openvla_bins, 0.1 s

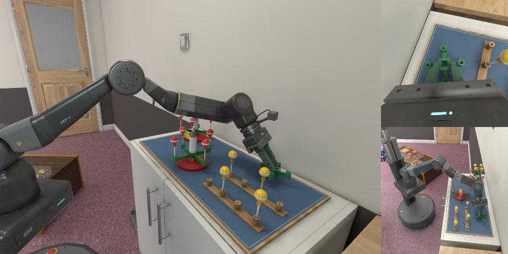R 267 125 633, 48 87 -10, -60 24 -76, 27. Base. Camera 378, 2 -95 -32

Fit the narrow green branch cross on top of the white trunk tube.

121 112 126 128 119 125 45 128 128 128
